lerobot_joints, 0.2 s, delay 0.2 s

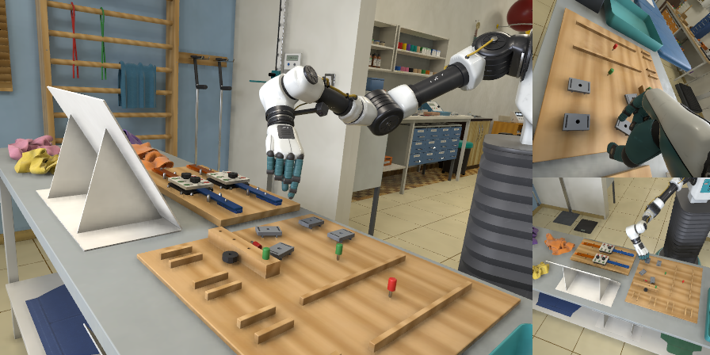R joints 41 45 63 67 -87 -56, 529 -506 92, 0 0 -100, 76 64 0, 23, tips 15 20 124, 15 74 125, 6 43 74, -10 40 66, -21 39 60. Torso joints 332. Base. Camera 1264 -157 315, -85 -47 -24, -50 86 7
{"j1.pos": 40.9, "j2.pos": 44.6, "j3.pos": 62.6, "j4.pos": 66.6, "j5.pos": -86.6, "j6.pos": -56.1, "grip.pos": 24, "thumb_x.pos": 14.9, "thumb_y.pos": 20.0, "thumb_z.pos": 124.1, "index_x.pos": 15.0, "index_y.pos": 73.6, "index_z.pos": 125.0, "middle_x.pos": 6.1, "middle_y.pos": 43.3, "middle_z.pos": 74.0, "ring_x.pos": -9.9, "ring_y.pos": 40.1, "ring_z.pos": 65.9, "little_x.pos": -21.3, "little_y.pos": 39.2, "little_z.pos": 59.8, "t1.pos": 331.6, "forward.pos": 0.0, "left.pos": 0.0, "turn_left.pos": 0.0}

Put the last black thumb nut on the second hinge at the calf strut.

{"j1.pos": 41.2, "j2.pos": 44.6, "j3.pos": 61.9, "j4.pos": 66.5, "j5.pos": -86.6, "j6.pos": -56.5, "grip.pos": 25, "thumb_x.pos": 15.0, "thumb_y.pos": 19.8, "thumb_z.pos": 124.1, "index_x.pos": 14.9, "index_y.pos": 73.6, "index_z.pos": 124.9, "middle_x.pos": 6.0, "middle_y.pos": 43.2, "middle_z.pos": 74.0, "ring_x.pos": -9.9, "ring_y.pos": 40.0, "ring_z.pos": 66.0, "little_x.pos": -20.8, "little_y.pos": 39.1, "little_z.pos": 59.1, "t1.pos": 331.6, "forward.pos": -3.9, "left.pos": -43.8, "turn_left.pos": 3.9}
